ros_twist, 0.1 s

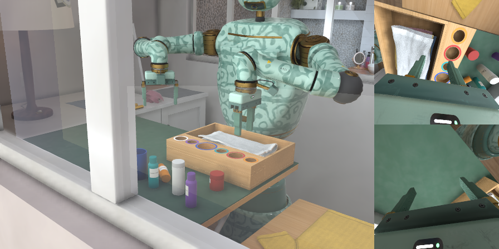R 404 -209 150, 0 0 -100, -82 57 0, 110. L 439 228 149, -1 0 -100, 100 6 -1, 54. Base. Camera 1369 916 517, -67 -68 -30, -71 70 1

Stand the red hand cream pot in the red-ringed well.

right_twist: {linear: {x: 0.000, y: 0.000, z: 0.000}, angular: {x: 0.00, y: 0.00, z: 0.00}}
right_gripper: {position: 0.110}
left_twist: {linear: {x: 0.000, y: 0.000, z: 0.000}, angular: {x: 0.00, y: 0.00, z: 0.00}}
left_gripper: {position: 0.054}
cmd_vel: {linear: {x: 0.113, y: -0.045}, angular: {z: -0.10}}
